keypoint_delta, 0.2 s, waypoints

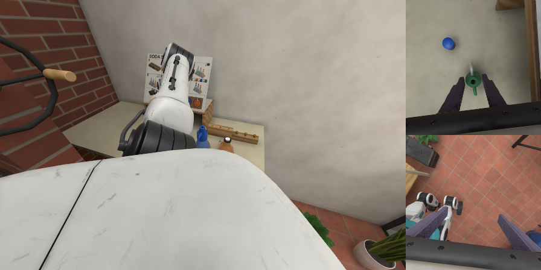R 257 234 -395, 0 100 0, 19 0 -98, 128. L -234 483 698, -17 98 5, 28 0 96, 44. Base. Head 79 38. Camera 533, 0 62 78, 100 0 0

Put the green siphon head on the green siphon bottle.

R500500500 L500505500500499501500500501 B500500500
